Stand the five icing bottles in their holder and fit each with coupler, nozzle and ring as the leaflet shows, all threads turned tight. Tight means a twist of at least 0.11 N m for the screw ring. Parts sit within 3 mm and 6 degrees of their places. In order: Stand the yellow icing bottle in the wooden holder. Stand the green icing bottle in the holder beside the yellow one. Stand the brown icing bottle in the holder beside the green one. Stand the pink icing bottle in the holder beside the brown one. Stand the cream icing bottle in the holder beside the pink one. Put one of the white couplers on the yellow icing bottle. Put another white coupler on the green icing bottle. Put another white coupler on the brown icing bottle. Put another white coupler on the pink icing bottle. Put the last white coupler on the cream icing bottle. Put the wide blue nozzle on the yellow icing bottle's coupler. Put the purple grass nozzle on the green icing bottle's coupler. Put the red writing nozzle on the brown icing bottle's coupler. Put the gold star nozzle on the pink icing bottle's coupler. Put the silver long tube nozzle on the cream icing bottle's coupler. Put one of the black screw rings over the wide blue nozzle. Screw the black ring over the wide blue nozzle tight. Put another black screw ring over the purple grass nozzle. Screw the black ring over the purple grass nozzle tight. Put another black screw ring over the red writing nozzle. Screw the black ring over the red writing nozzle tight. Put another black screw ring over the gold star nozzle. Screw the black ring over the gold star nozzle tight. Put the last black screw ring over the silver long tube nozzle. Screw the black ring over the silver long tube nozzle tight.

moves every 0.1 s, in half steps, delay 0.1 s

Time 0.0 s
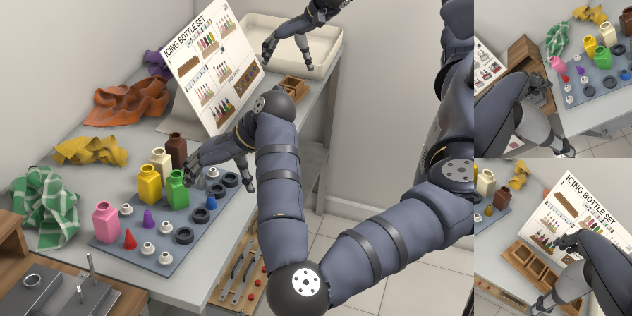C537 R535684589500600499405500531096t515488623i521606624m504606625r487607622l472604602e631610608 L495685473500600500595500469096t515512623i521394624m504394625r487393622l472396602e525667391

hold
R500496500 L500496500
R500488500e500488500 L500488500e500488500
R500476500e500476500 L500478500e500476500
R500466500e500466500 L500466500e500466500
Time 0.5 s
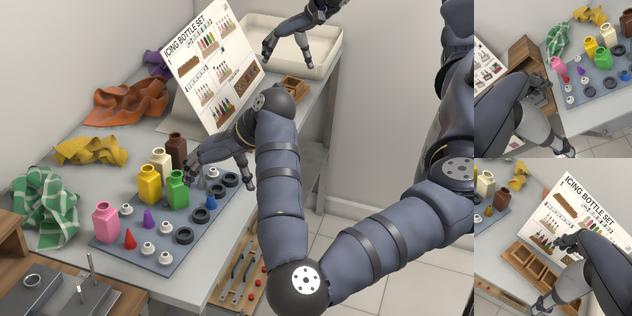C537 R535681589500600499405500531096t515488623i521606624m504606625r487607622l472604602e631608608 L495682473500600500595500469096t515512623i521394624m504394625r487393622l472396602e525664391

R503458499e501462498 L501456498e499460502
R500452500e503458499 L500450500e499458502
R500452500e503458499 L502454501e499458502
R500458500e500460500 L500458500e500458500
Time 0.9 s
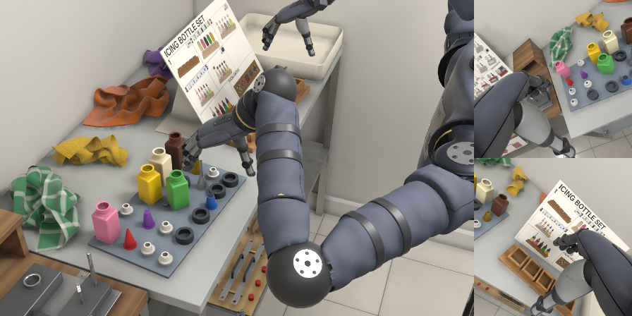C537 R535671589500600500405500531096t515488623i521606624m504606625r487607622l472604602e631599607 L495672473500600500595500469096t515512623i521394624m504394625r487393622l472396602e525655391

R500460500e500460500 L500460500e500460500
R500462500e500460500 L500462500e501462498
R500462500e500460500 L500462500e500462500
R501462498e500460500 L501462498e501462498
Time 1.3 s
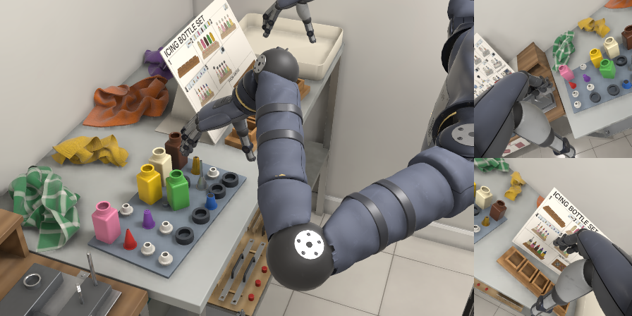C537 R535662589500600499405500531096t515488623i521606624m504606625r487607622l472604602e631590607 L495663473500600500595500469096t515512623i521394624m504394625r487393622l472396602e525647391

R501460498e500460500 L500460500e500460500
R500458500e500460500 L500458500e500458500
R500462500e500460500 L500462500e500460500
R500462500e500462500 L500462500e500462500
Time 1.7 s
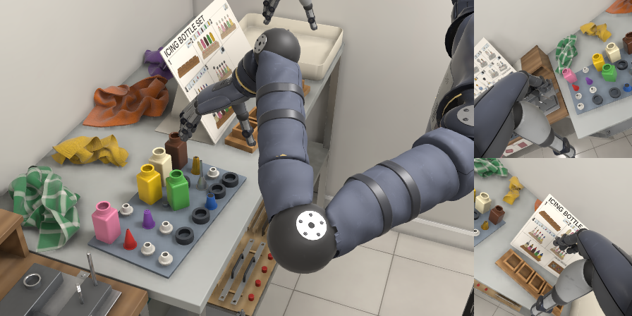C537 R535653589500600499405500531096t515488623i521606624m504606625r487607622l472604602e631581607 L495655473500600500595500469096t515512623i521394624m504394625r487393622l472396602e525638391

R500462500e500462500 L500462500e500462500
R500462500e500462500 L500462500e500462500
R500462500e500462500 L500462500e500462500
R500462500e500462500 L501462498e500462500
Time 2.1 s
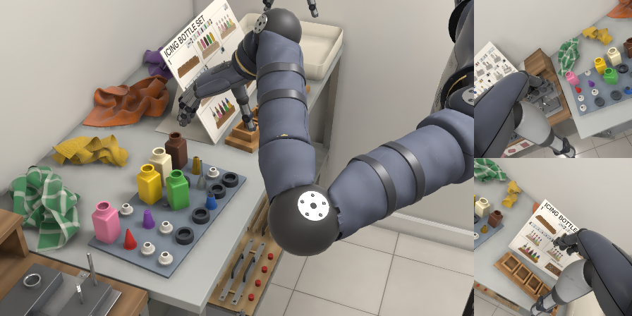C537 R535645589500600499405500531096t515488623i521606624m504606625r487607622l472604602e631573607 L495646473500600500595500469096t515512623i521394624m504394625r487393622l472396602e525630391

R500462500e499462502 L501462498e500462500
R502464501e499460502 L500464500e501462498
R503470499e496460502 L500470500e502462497
R501480498e496472502 L502480501e502474497
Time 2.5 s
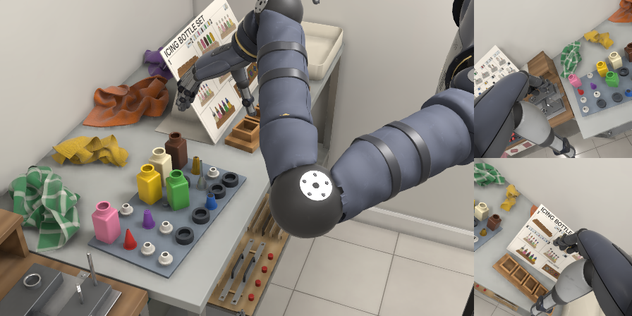C537 R535637589500600499405500531096t515488623i521606624m504606625r487607622l472604602e631564608 L495639473500600500595500469096t515512623i521394624m504394625r487393622l472396602e525621391

Re497488501
hold
R499498502
hold
